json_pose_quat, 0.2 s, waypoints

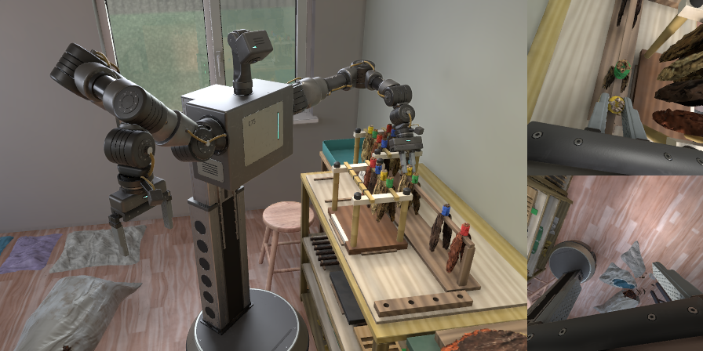R 270 -599 404, 0 0 -100, 0 -100 0, 110. L 496 410 211, 38 -37 -85, -71 -70 0, 21. Camera 940 -1033 931, -55 70 -46, 79 61 -3
{"right": {"position": [0.270, -0.599, 0.404], "rotation": [0.000, 1.000, 0.000, 0.000], "gripper": 0.110}, "left": {"position": [0.496, 0.410, 0.211], "rotation": [0.104, 0.887, -0.370, 0.255], "gripper": 0.021}}

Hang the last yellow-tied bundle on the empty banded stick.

{"left": {"position": [0.496, 0.410, 0.243], "gripper": 0.019}}
